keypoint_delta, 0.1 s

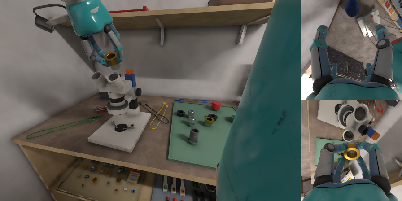R -110 16 330, 16 83 54, 48 -54 69, 32, tips 0 -22 123, 23 0 123, 0 24 123, -23 0 123. L -420 -143 -153, 3 100 -3, 36 2 93, 126, tips 0 73 123, 73 0 123, 0 -73 123, -73 0 123. Base. Head -53 24. Camera 342, 0 41 91, 100 0 0

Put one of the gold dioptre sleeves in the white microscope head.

R488517493507489515492503495t500514494i480500491m500481491r520500491 L501499501 B500500500
